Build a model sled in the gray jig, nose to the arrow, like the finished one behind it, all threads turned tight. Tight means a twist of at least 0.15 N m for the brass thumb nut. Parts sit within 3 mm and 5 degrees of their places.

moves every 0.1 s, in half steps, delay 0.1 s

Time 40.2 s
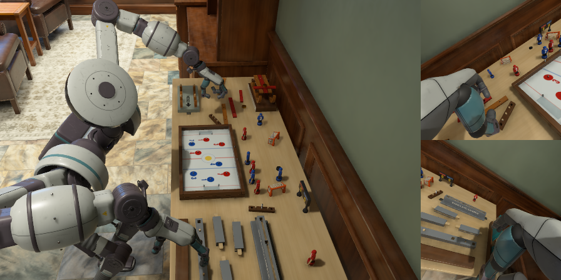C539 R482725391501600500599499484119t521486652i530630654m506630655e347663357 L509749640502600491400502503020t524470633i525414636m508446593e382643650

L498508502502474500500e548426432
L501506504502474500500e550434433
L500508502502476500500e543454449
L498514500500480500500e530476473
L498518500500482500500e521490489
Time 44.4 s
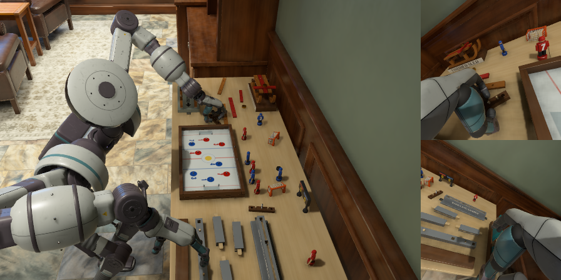C539 R482725391501600500599499484119t521486652i530630654m506630655e347663357 L512783638506600494412503453017t524468633i526415635m508446593e398663666

hold
L500496500
L502492500t500498500i500502500
Lt500495500i501505500
hold
Li501505500
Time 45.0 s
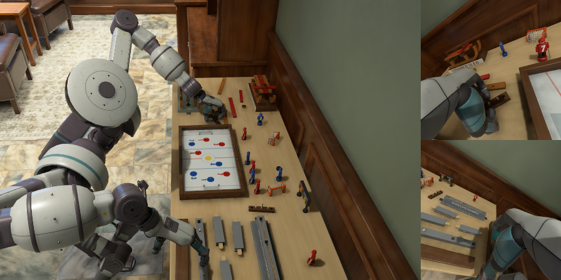C539 R482725391501600500599499484119t521486652i530630654m506630655e347663357 L512782637506600494412503453015t524466634i526417635m508446593e398663665

Li500505500
Li500505500
Lt499498499i500505500
Lt500497499i501505500
Lt500500499i500501499
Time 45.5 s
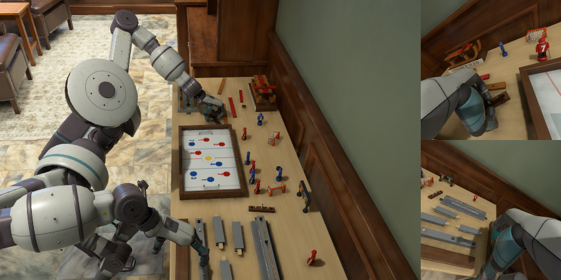C539 R482725391501600500599499484119t521486652i530630654m506630655e347663357 L512782637506600494412503453007t524463633i527425635m508446593e398663665

Lt501498498i501503498m500500498
Lt501494497i501506496m500501496
Lt501493497
Lt501492498i501507498m500500496
Lm500500496
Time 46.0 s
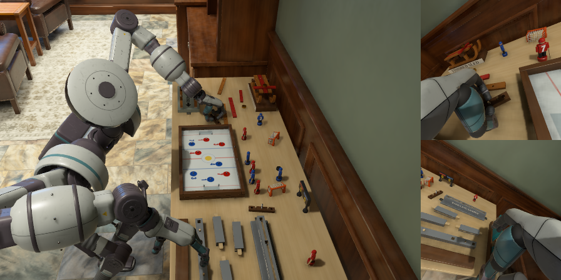C539 R482725391501600500599499484119t521486652i530630654m506630655e347663357 L512782638506600494412503453005t525462632i527426634m509446589e398663665

Lm500500496
Lt500492497i501508496m500500496
Lt501492497m500500496
L500496500
L500474500m500500496
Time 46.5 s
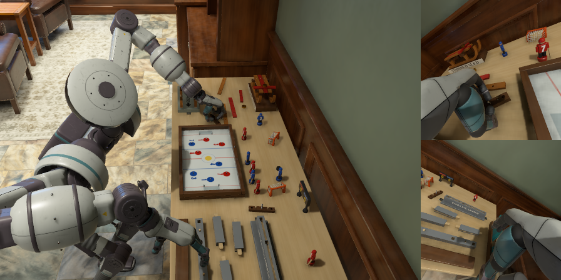C539 R482725391501600500599499484119t521486652i530630654m506630655e347663357 L512782637506600494412503453005t524461633i527426635m509446583e398662665

L500450500
L500424498
L498406500m500499498
L495398507500496500500e459430446
L489402520500490500500e435474474
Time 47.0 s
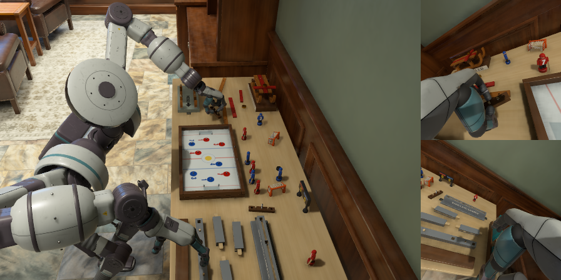C539 R482725391501600500599499484119t521486652i530630654m506630655e347663357 L512764638506600495412503452005t524461633i527426635m509445579e391646654

L473422547498478500500e415522503
L455446574498466500500e418530507
L445474592500456500500e438506489
L440492598502450500500e448510494
L439500601502450500500e444552519
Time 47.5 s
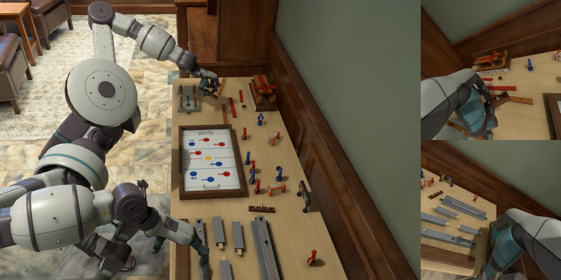C539 R482725392501600500599499484119t521486652i530630654m506630655e347663357 L501748655508600496430503429005t524461633i527426635m509445579e371650653

L439502603502450502500e452550520
L439504605502448502500e474514500
L439502603502448502500
L439500601504448501500
L441502600504448501500
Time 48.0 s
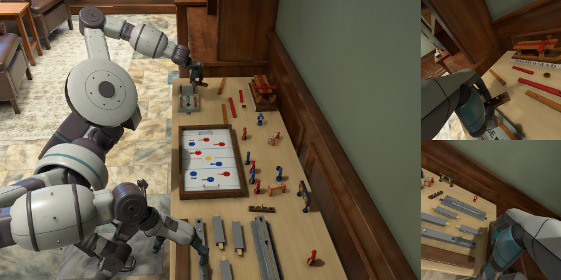C539 R482725392501600500599499484119t521486652i530630654m506630655e347663356 L485748683509600500470503405005t524461633i527426635m509445579e362655653

L442508598504452501500
L445520592502456502500
L458538569502466502500
L475554544502478502500
L490556524504488501500
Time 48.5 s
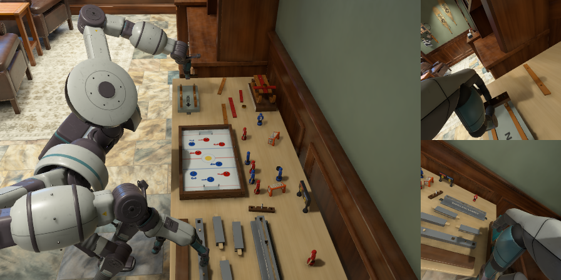C539 R482725392501600500599499484119t521486652i530630654m506630655e347663356 L471754705508600504507503400005t524461633i527426635m509445579e365654654

L497548509
L500528500
L498508500500500500500
hold
hold
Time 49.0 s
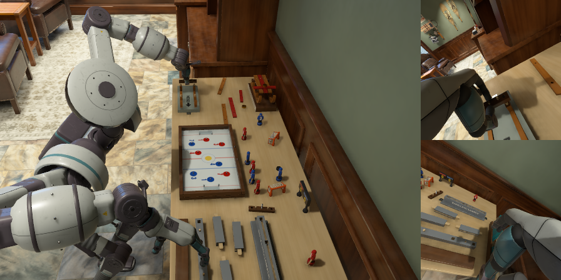C539 R482725392501600500599499484119t521486652i530630654m506630655e347663357 L470762707508600505511504401005t524461633i527426635m509445579e368656657

hold
L500506498502500500500
L498508498504500499500
L496510499e499508504
L498512500
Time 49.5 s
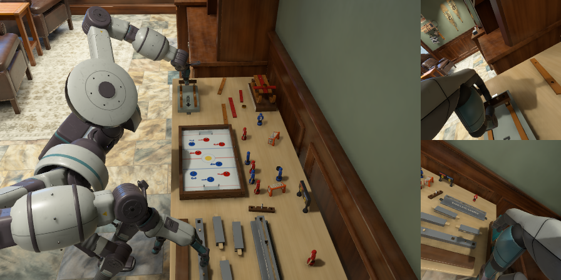C539 R482725391501600500599499484119t521486652i530630654m506630655e347663356 L470763707508599506511506401005t524461633i527426635m509445579e368656657

L500512500
L500508500
L500508500
L500510500
L500512500
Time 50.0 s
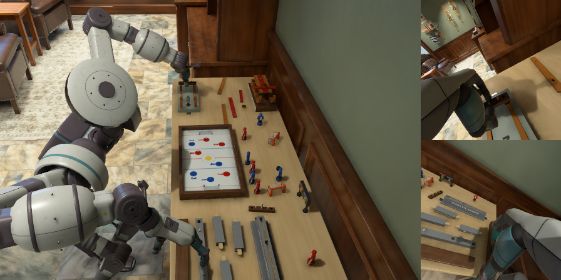C539 R482725391501600500599499484119t521486652i530630654m506630655e347663356 L470766707508599507511506401005t524461633i527426635m509445579e368658658

L500512500
L500508500
hold
hold
L500502500t501496499i501505498
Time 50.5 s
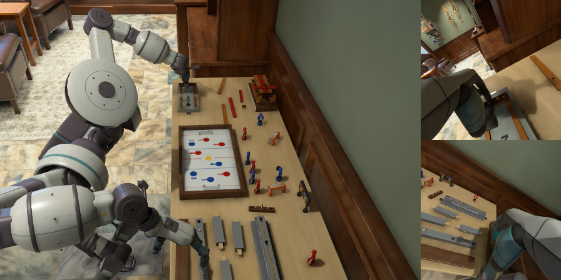C539 R482725391501600500599499484119t521486652i530630654m506630655e347663356 L470768707508599507511506401005t524461633i527426635m509445579e369659658

Lt500499500i500501500
Lt500501500i500499500
hold
Lt500501500i500499500
Lt500501500i500499500
Lt500505501i499495500
Lt500509501i499490499m500501506
Lt500506500m500500507
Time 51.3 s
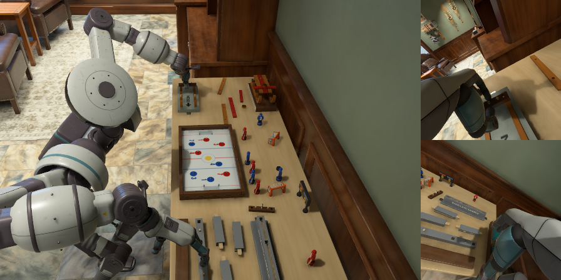C539 R482725391501600500599499484119t521486652i530630654m506630655e347663356 L470768706508599507511506401012t524466633i526422635m509445579e369659659

Lt500501500i499495500m500500507
Lm500500508
L500498500i500501501m500500507
Lt500499500i500501500
Lm500500503
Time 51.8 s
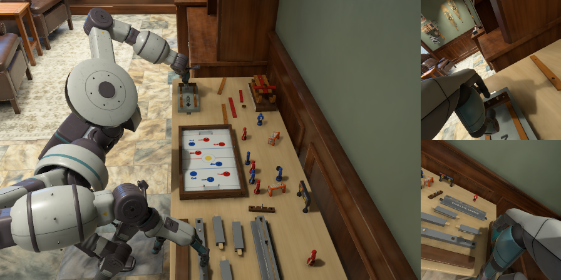C539 R482725391501600500599499484119t521486652i530630654m506630655e347663356 L470768706508599507511506401018t524468634i525416635m509446592e369659658

L500488500
L500462500
L504434489500504500500
L515416469500512500500
L519426465500516500500e471488480
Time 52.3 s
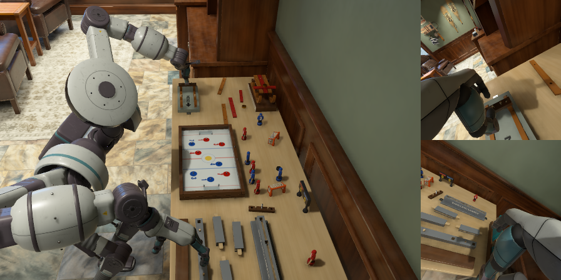C539 R482725392501600500599499484119t521486652i530630654m506630655e347662357 L471755704509599507507506400017t524468633i525416635m509446593e365654654

L511462480e472520502
Le476540518
Le481546521
Le483546521
Le485546521
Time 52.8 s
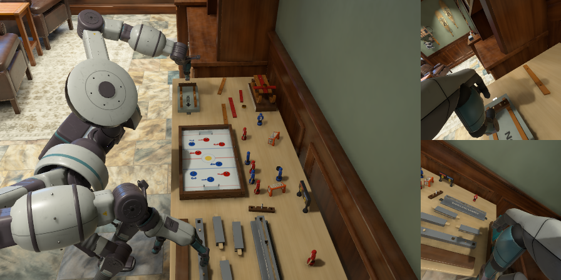C539 R482725392501600500599499484119t521486652i530630654m506630655e347663356 L473751701509599506503506400017t524468633i525416635m509446593e360660656

Le485546519
Le487548518
L510500484500508502500t500502500i500498500e490540516
L532492442500524502500e496526511
L552486405500540500500i500498500
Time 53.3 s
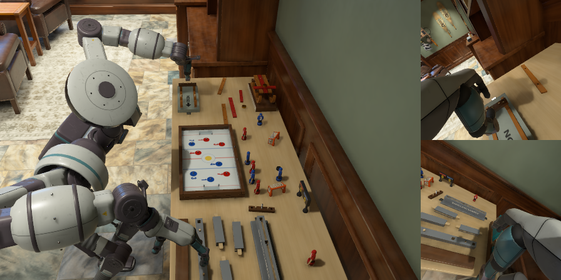C539 R482725392501600500599499484119t521486652i530630654m506630655e347663357 L476750696509599506494506400019t524469633i525414635m509446593e355673661

L560490391500546500500
L562498389498548500500
L562502391498548500500
L562502391498548500500e530522522
L562500389498550500500e536526525
